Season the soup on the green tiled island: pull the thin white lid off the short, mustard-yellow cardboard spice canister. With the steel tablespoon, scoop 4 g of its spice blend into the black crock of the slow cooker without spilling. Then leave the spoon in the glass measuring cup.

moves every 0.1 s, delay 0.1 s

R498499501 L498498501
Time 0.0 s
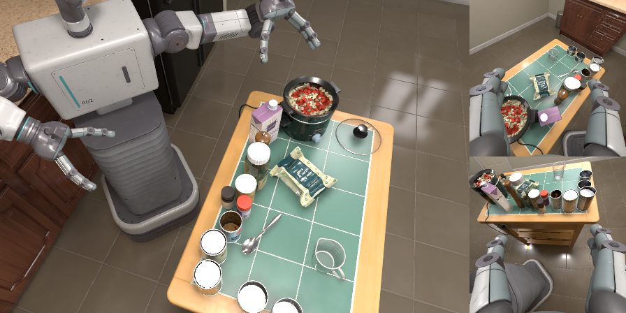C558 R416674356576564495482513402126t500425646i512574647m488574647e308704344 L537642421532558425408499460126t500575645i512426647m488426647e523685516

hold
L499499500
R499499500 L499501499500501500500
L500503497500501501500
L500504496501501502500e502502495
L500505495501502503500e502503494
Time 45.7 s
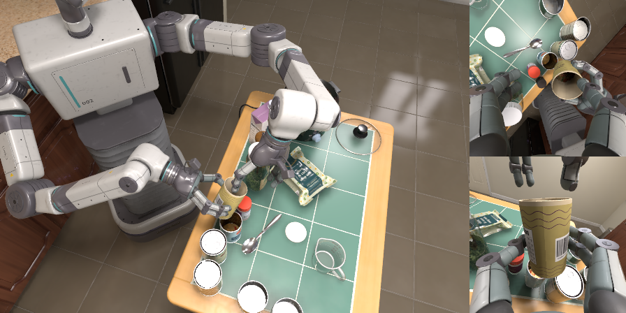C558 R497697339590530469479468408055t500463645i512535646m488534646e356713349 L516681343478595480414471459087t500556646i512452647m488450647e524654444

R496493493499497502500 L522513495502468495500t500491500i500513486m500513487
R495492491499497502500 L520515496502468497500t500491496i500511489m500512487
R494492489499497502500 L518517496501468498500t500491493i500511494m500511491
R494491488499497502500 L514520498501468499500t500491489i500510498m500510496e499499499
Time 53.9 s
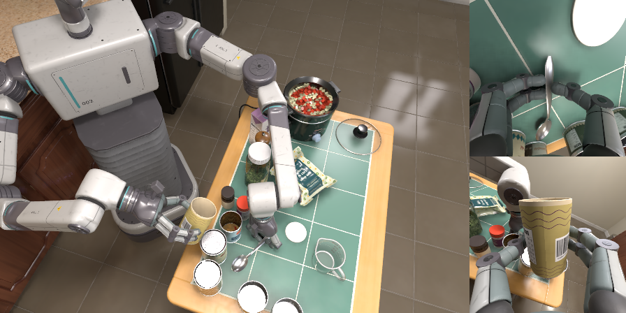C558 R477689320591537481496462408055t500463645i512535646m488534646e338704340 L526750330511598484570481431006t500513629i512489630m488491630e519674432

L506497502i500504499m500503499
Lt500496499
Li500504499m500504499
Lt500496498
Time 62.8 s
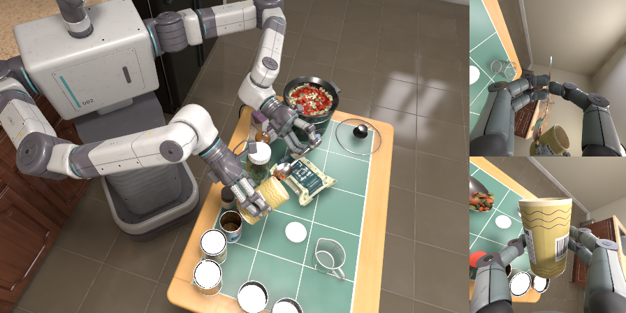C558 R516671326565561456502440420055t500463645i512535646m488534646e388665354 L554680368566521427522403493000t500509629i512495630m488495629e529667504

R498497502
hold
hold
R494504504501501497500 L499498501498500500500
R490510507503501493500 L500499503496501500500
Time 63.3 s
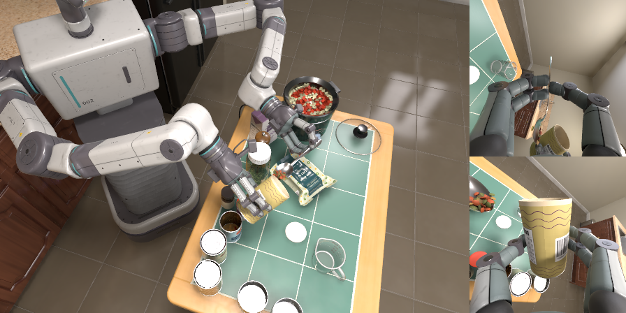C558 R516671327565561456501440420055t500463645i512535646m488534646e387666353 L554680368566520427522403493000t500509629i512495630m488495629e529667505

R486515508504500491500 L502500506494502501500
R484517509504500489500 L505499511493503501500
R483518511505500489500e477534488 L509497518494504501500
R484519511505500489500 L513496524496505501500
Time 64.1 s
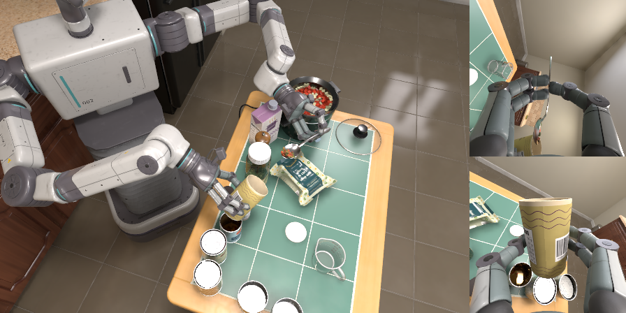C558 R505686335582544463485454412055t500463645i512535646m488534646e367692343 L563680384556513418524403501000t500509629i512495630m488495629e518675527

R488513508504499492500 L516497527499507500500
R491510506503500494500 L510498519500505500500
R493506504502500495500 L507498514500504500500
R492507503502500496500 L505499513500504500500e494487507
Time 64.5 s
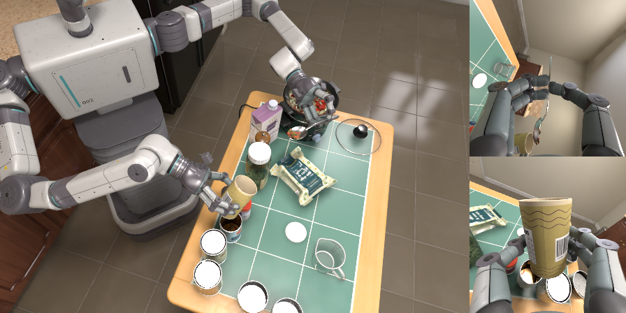C558 R501691338586537465481460410055t500463645i512535646m488534646e362698343 L568680393549513414524403499000t500509629i512495630m488495629e513674534

R492506504502499496500 L506498514500504500500t500480486m500521480e493488508
R494505505502499496500 L505497513500503500500e494499506
R495502503501500497500 L507496513499502499500e495511505
R495503503501500498500 L507498512
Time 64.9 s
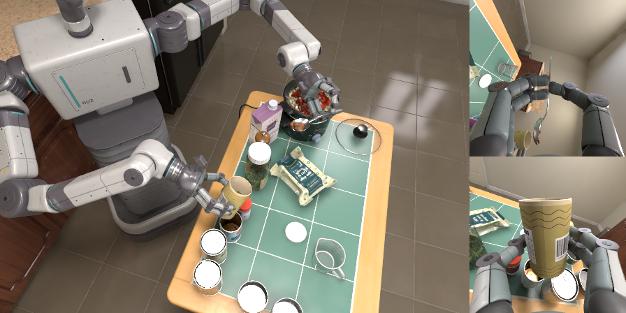C558 R499694339588533467480464409055t500463645i512535646m488534646e358703344 L572679399544514411524403497000t500509630i512495630m488495629e509670538

R496503502501500498500 L507499511499502500500
R496502502501500497500 L504496509499503500500
R495502503501500497500 L503498509500503500500
R496501503 L507499515500504500500
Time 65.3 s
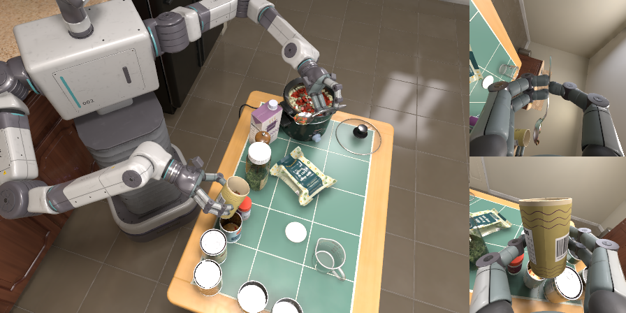C558 R498696340589531468478466408055t500463645i512535646m488534646e356706344 L575680403541513410524403497000t500509630i512495630m488495629e507680539

L513499525500506500500e492527501
R498499501 L518501532500508500500e491528500
L519505535500508500500e492527498
L517509534499508500500
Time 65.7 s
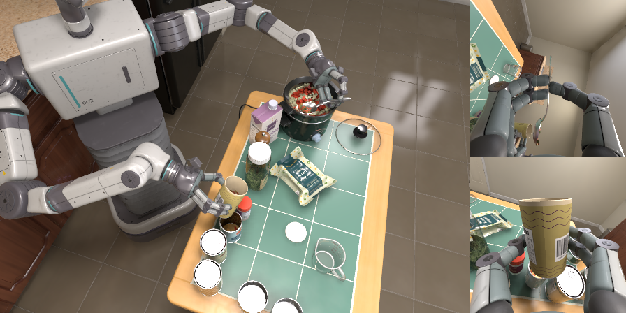C558 R497697340590530468478467408055t500463645i512535646m488534646e355707345 L581681414532513406524403494000t500509630i512495630m488495629e502694540

L518513534500508500500
L518515534500509499500
L518517535500509500500
L518516535500508500500
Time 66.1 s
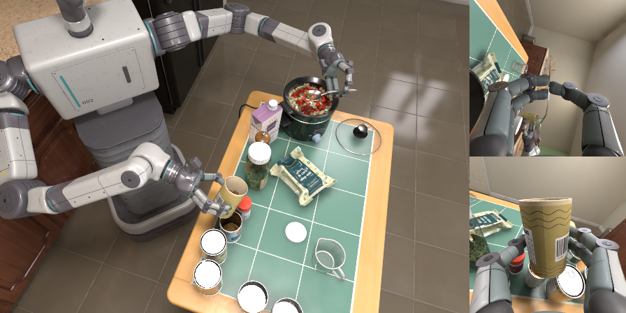C558 R497697340590530468478467408055t500463645i512535646m488534646e355707344 L588686427522513403523403492000t500509630i512495630m488495629e501699539

L517514533500508500500
L515510530500507499500
L514507527501506499500e512495491
L511501522503505497500e511493492
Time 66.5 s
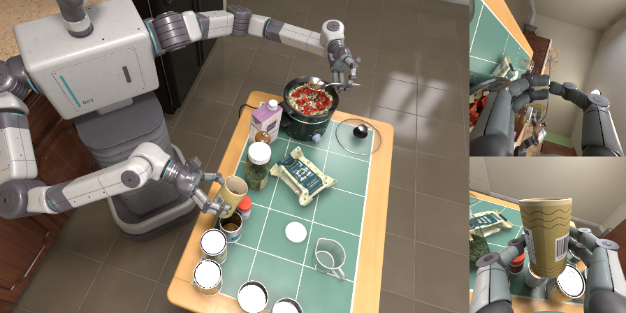C558 R497697340590530468478467408055t500463645i512535646m488534646e355707344 L595693441511513401521403490000t500509630i512495630m488495629e503700536

L507494516506504494500e511489494
L503490511509503491500
L500487505511501488500m500521479
L498487501513500486500
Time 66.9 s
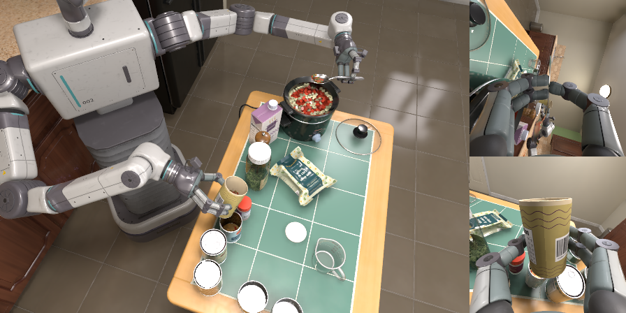C558 R497697340590530468478467408055t500463645i512535646m488534646e354707344 L599693448506520402512403481000t500509630i512495630m488495629e507696535

L496488499514500484500
L495490498513501485500
L495491497512500485500
L494491496513500485500e501494501
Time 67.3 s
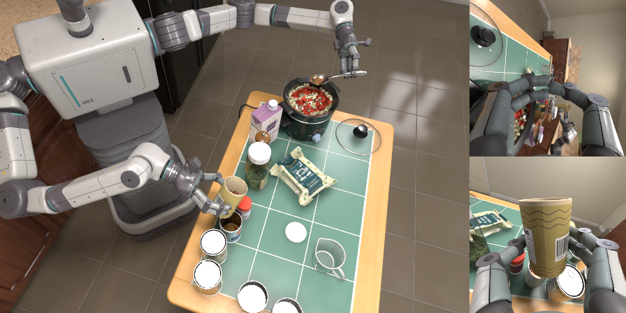C558 R497697340590530468478467408055t500463645i512535646m488534646e354707344 L599689448512538408489409461000t500509630i512495630m488495629e507690537

L493492496513500485500
L492493495513500485500
L491495494513500485500
L490495494513501486500
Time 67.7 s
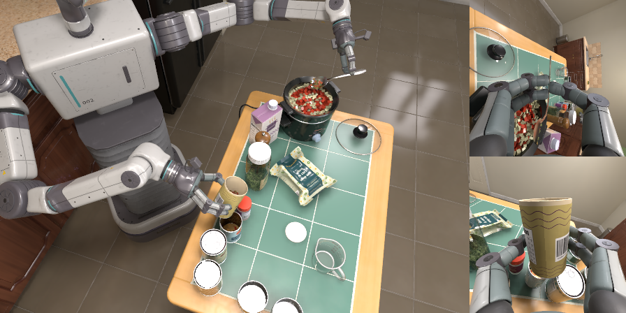C558 R497697340590530468478467408055t500463645i512535646m488534646e355707344 L597687446521550416473420446000t500509630i512495630m488495629e506688538

L490495493513501485500
L490496492513500485500
L489496492513500485500e500495501
L488496492513500485500e501496500
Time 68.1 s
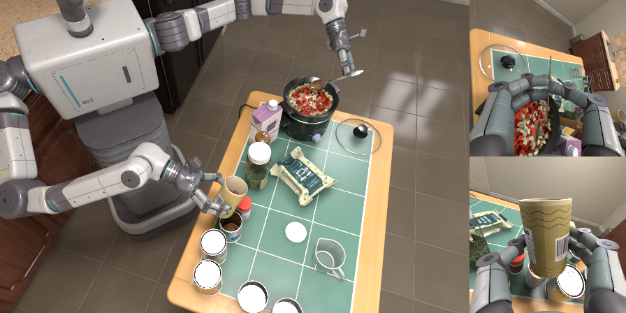C558 R497697340590530468478467408055t500463645i512535646m488534646e355707344 L594686443532560427457440432000t500509630i512495630m488495629e505685540

L488496491513501485500
L487496491513501486500
L487495491513500486500
L487495491513500485500
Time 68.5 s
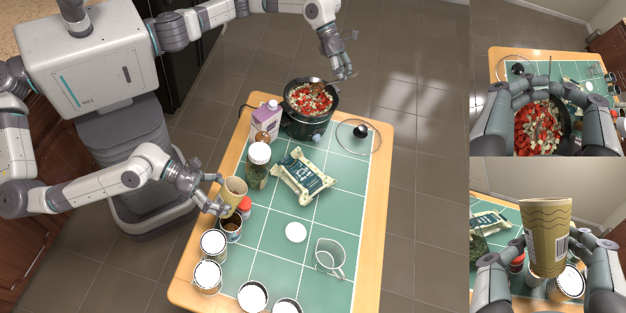C558 R497697340590530468478467408055t500463645i512535646m488534646e355707344 L589685439547565440445467423000t500509630i512495630m488495629e505682541

L487495490513501485500
L486496490513501485500e506495495
L487497490513500486500
L487499490513500486500
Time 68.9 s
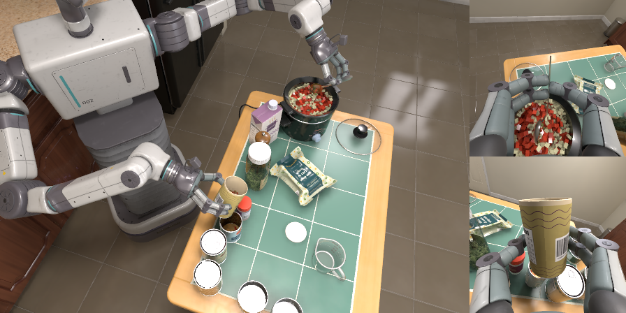C558 R497697340590530468478467408055t500463645i512535646m488534646e355707344 L585685435560564452441496420000t500509630i512495630m488495629e506679540

L487500490514500486500
L488500492512500487500
L491499494508500491500
L495499498504500495500
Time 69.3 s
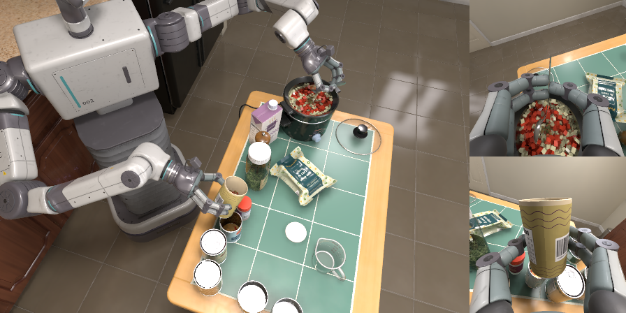C558 R497697340590530468478467408055t500463645i512535646m488534646e355707344 L581685431572559463442521421000t500509630i512495630m488495629e508676538

hold
L499498501i500514491m500521478
hold
hold
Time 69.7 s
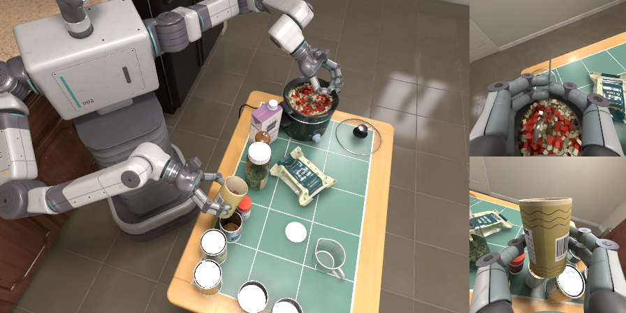C558 R497697340590530468478467408055t500463645i512535646m488534646e355707344 L580685431574557464443525422000t500509630i512495630m488496629e508676538

hold
hold
R499498499
hold
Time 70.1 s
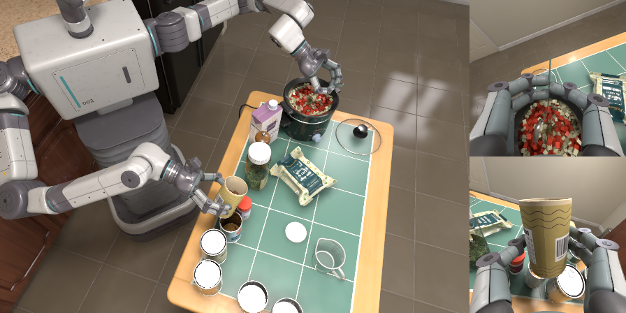C558 R497697340590530468478467408055t500463645i512535646m488534646e355707344 L580685431574558464443525422000t500509630i512495630m488496629e508676538

hold
hold
L498489496499500500500
L498479490498499500500
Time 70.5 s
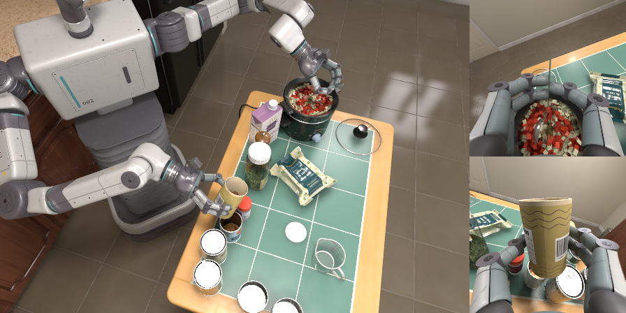C558 R497697340590530468478467408055t500463645i512535646m488534646e355707344 L580684430574557464443524422000t500509630i512495630m488496629e509676538

L499471478496498500500
L499469468495496501500
L499476458493495501500
L500487451491495500500
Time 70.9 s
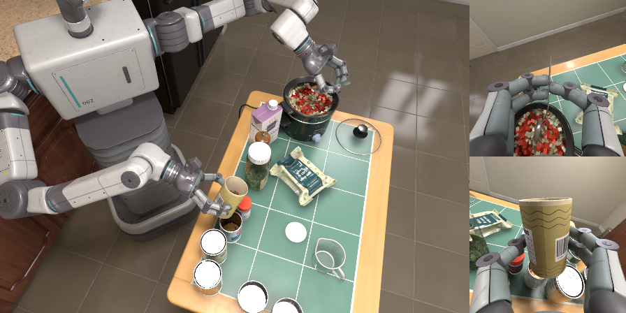C558 R497697340590530468478467408055t500463645i512535646m488534646e355707344 L581674420574556464446519418000t500509630i512495630m488496629e516673530

L500495447490494500500
L500498447490494501500
R498498501 L499499447490495501500
L499500448490495500500e516489454
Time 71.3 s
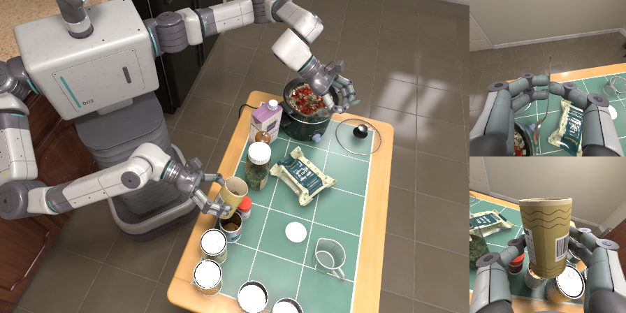C558 R497697340590530468478467408055t500463645i512535646m488534646e355707344 L582673395577551462453505412000t500509630i512495630m488496629e528667508

L499503448490495500500e512489452
L500504448490495500500e510489453
L500509448491495501500
L500509449490496501500
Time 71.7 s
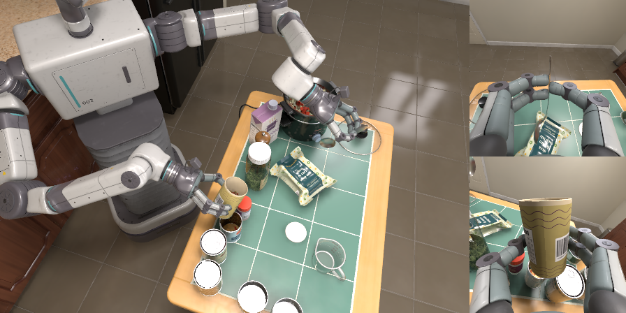C558 R497698340590530468478467408055t500463645i512535646m488534646e355707344 L583675373580547461460492409000t500509630i512495630m488496629e532663489

L499512449490496501500
L500513452490496500500
L499516450490496500500
L500517451491496501500
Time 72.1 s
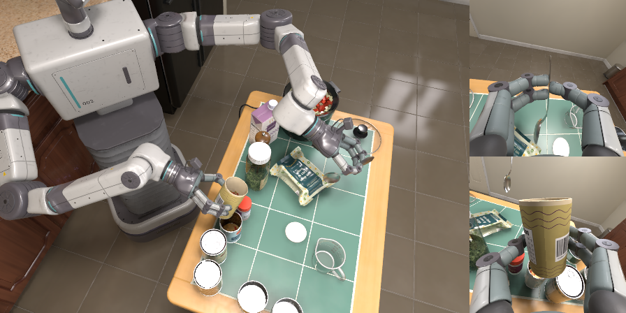C558 R497697340590530468478467408055t500463645i512535646m488534646e355707344 L584682351582542460466478408000t500509630i512495630m488496629e532663469

L500518452491496501500
L500517453490496501500t500481487
L499517453490497501500
L499516454491497501500
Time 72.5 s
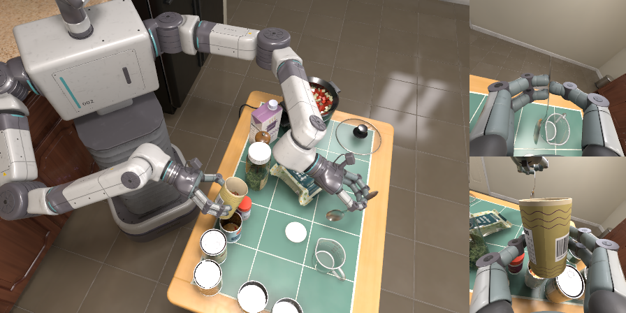C558 R497697340590530468478467408055t500463645i512535646m488534646e355707344 L585690330583538459472465410000t500509630i512495630m488496629e528667449

L499512465493498500500e481505459
L499508476495498500500e483499470
L500502490497499500500
L498499497
